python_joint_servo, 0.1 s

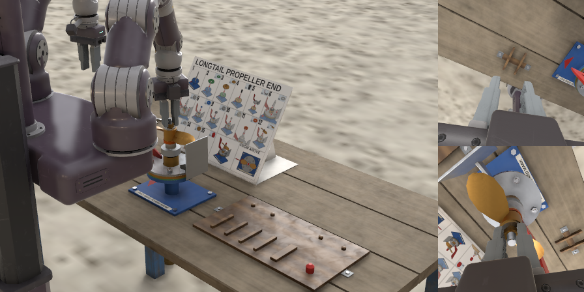R joints -38 43 20 78 1 38 149, 429 101 218, 0 1 -100, -92 38 0, 18. L joints 33 32 3 105 0 40 -18, 401 414 307, 0 0 -100, 26 -96 0, 30. Torso joints 858. Base. Camera -705 -1216 945, 64 64 -42, 71 -71 0
right.servo_j([-0.660, 0.751, 0.351, 1.356, 0.017, 0.670, 2.607])
right.gripper.move(0.018)
left.servo_j([0.582, 0.560, 0.059, 1.824, 0.000, 0.694, -0.317])
left.gripper.move(0.030)
torso.move(0.858)
base.move(0.000, 0.000, 0.000)

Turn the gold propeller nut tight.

right.servo_j([-0.660, 0.758, 0.346, 1.348, 0.015, 0.686, 2.610])
right.gripper.move(0.030)
left.servo_j([0.582, 0.559, 0.060, 1.825, 0.000, 0.693, -0.317])
